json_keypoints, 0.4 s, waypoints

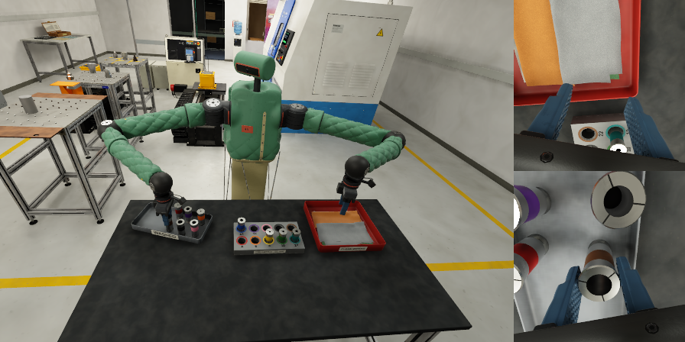R 647 -397 921, 0 0 -100, 100 -3 0, 36. L 687 366 1057, 0 0 -100, 97 -26 0, 56. Base. Camera 1454 -87 1747, -83 8 -56, 4 100 7
{"right": {"points": [647.4, -397.0, 1040.8, 618.8, -396.4, 920.9, 675.1, -398.0, 920.7]}, "left": {"points": [686.1, 366.4, 1177.4, 723.4, 356.4, 1057.6, 650.1, 376.3, 1057.2]}, "base": [0.0, 0.0, 0.000]}

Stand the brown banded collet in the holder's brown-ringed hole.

{"right": {"points": [646.3, -396.6, 1059.7, 623.5, -396.1, 939.6, 669.9, -397.4, 939.7]}, "left": {"points": [685.9, 366.8, 1177.4, 723.2, 356.9, 1057.6, 649.8, 376.7, 1057.2]}, "base": [0.0, 0.0, 0.001]}
